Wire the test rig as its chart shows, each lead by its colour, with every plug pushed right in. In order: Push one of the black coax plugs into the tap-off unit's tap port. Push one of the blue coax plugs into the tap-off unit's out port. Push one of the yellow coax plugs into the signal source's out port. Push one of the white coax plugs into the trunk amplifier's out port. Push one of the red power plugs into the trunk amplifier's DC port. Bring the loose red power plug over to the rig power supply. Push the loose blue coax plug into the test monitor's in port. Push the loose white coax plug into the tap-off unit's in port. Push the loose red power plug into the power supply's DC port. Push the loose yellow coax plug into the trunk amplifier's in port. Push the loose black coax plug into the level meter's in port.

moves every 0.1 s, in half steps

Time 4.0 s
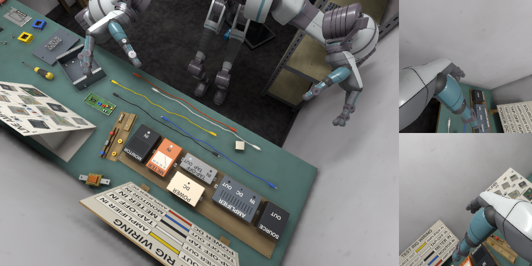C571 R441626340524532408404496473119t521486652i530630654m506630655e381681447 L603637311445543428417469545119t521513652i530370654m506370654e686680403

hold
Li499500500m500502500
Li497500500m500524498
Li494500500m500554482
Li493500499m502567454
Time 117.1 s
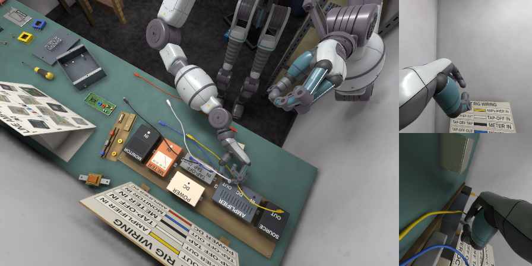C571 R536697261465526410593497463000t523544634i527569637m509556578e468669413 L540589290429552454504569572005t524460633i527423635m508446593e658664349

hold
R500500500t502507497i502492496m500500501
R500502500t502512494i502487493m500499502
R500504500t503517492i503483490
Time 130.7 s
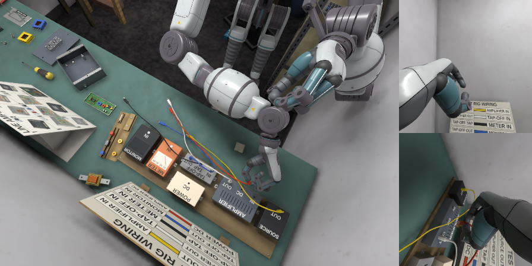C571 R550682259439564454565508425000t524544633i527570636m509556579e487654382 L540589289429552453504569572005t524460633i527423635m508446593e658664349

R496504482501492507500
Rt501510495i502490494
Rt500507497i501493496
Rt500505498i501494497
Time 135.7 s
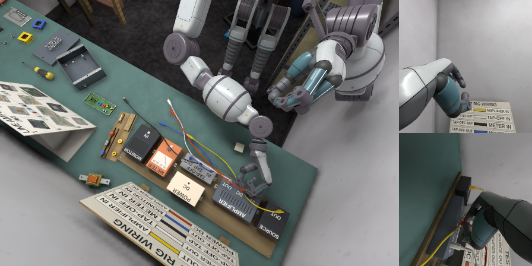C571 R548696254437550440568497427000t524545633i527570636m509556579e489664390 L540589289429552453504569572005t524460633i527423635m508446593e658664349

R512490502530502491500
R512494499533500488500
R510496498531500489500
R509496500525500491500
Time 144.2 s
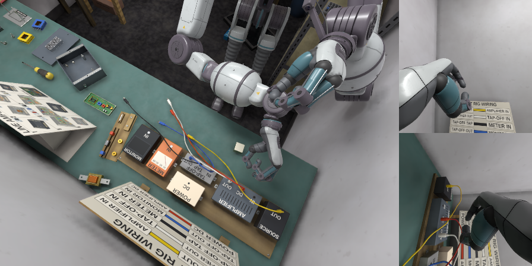C571 R549675269437561451544477413005t524540633i526577635m509554593e492670395 L540589290429552454504569572005t524460633i527423635m508446593e658664349

R456440524495512463500e472506523
R453438525495512463500
R450436526495512463500
R449434527493510462500
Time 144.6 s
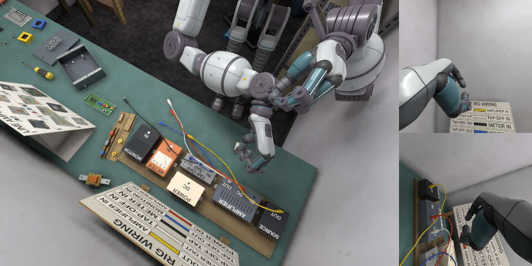C571 R541663274452574454529464412005t524540633i526577635m509554593e487671400 L540589290429552454504569572005t524460633i527423635m508446593e658664349

R449434532490510463500
R446430533490512463500
R445428534492512464500e477506526
R443426535490510463500e474504527
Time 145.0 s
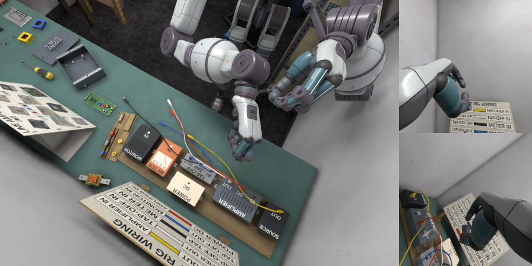C571 R531648281469582452512453413005t524540633i526577635m509554593e482673406 L540589290429552454504569572005t524460633i527423635m508446593e658664349

R441426539489510465500e477506531
R439426542487510464500e480510533
R440420545486510463500
R441424548487508466500
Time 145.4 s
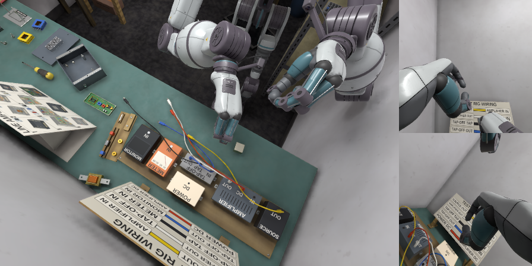C571 R519633290488583446493445417005t524540633i526577635m509554593e478675413 L540589290429552454504569572005t524460633i527423635m508446593e658664349

R440422549486508467500
R442424549486508470500
R444428550485508472500
R451434546485506476500
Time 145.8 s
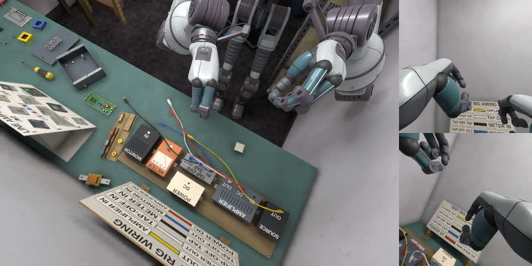C571 R508617299502578438476440424005t524540633i526577635m509554593e475677418 L540589290429552454504569572005t524460633i527423635m508446593e658664349

R458444541488504480500e486500522
R467456532490504485500e488498514
R477468522492504489500
R487486511
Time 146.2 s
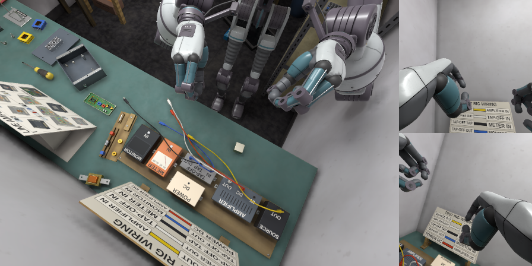C571 R502609305508574433469438428005t524540633i526577635m509554593e473677422 L540589290429552454504569572005t524460633i527423635m508446593e658664349

hold
R500498500500500500500
hold
R500500500
B500499500
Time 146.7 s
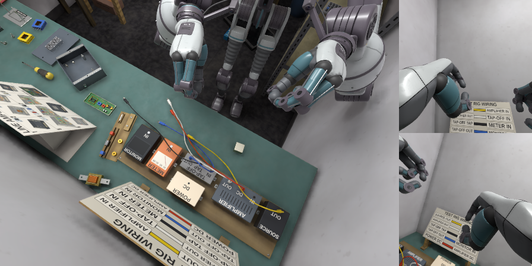C571 R502608305509573433468438428005t524540633i526577635m509554593e473677422 L540589290429552454504569572005t524460633i527423635m508446593e658664349

B499497499
B499492498
B498486497
B497480496
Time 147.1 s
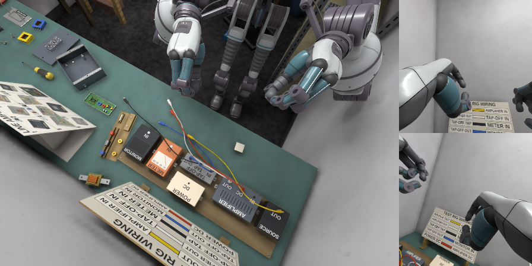C571 R499608307508573433468438428005t524540633i526577635m509554593e470677423 L538589291428552454504569572005t524460633i527423635m508446593e655664350

B495474495
B495470494
B494467494
B494464493
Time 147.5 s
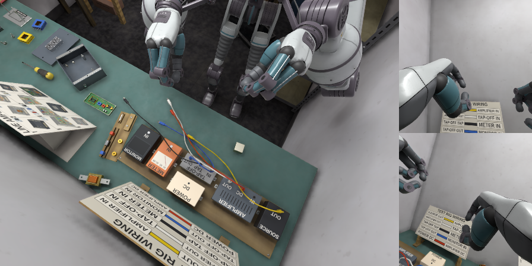C571 R486608314507573432467438429005t524540633i526577635m509554593e460677431 L524589298428552455506569572005t524460633i527423635m508446593e643664354

B494462493
B494461492
B493462492
B493463493
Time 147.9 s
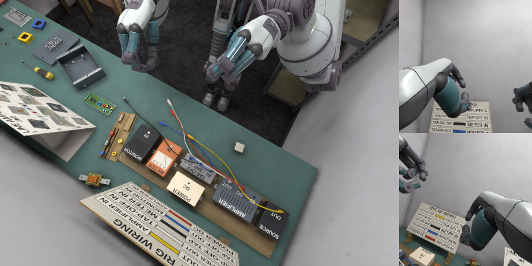C571 R469608324506573432465438430005t524540633i526577635m509554593e445677442 L507589307427552457507569572005t524460633i527423635m508446593e627664361

B494465493
B495468494
B496473494
B496478496
